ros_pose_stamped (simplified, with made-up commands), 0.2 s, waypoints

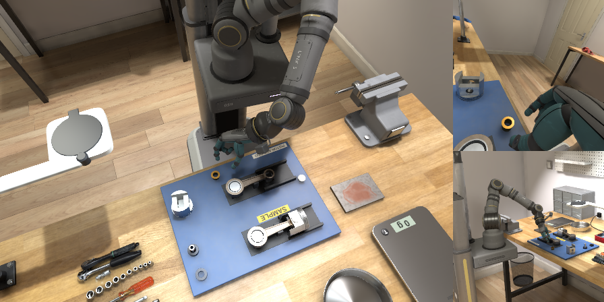R 393 -101 79, 34 -33 -88, -70 -71 -1, 22, tips 13 15 104, 13 64 106, 5 36 62. Base. Camera 764 -169 766, -50 10 -86, 23 97 -3
pose: {position: {x: 0.3932, y: -0.1013, z: 0.0786}, orientation: {x: 0.897, y: -0.370, z: 0.224, w: 0.089}}
gripper: {position: 0.0225}
thumb: {thumb_x: 0.0126, thumb_y: 0.0149, thumb_z: 0.1045}
index: {index_x: 0.0129, index_y: 0.0637, index_z: 0.1056}
middle: {middle_x: 0.0052, middle_y: 0.0363, middle_z: 0.0623}
base: {forward: 0.0000, left: 0.0000, turn_left: 0.000}

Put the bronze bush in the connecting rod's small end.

pose: {position: {x: 0.3771, y: -0.1106, z: 0.0783}, orientation: {x: 0.904, y: -0.313, z: 0.276, w: 0.095}}
gripper: {position: 0.0227}
thumb: {thumb_x: 0.0127, thumb_y: 0.0147, thumb_z: 0.1045}
index: {index_x: 0.0129, index_y: 0.0638, index_z: 0.1056}
middle: {middle_x: 0.0052, middle_y: 0.0363, middle_z: 0.0624}
base: {forward: -0.0001, left: -0.0001, turn_left: 0.000}
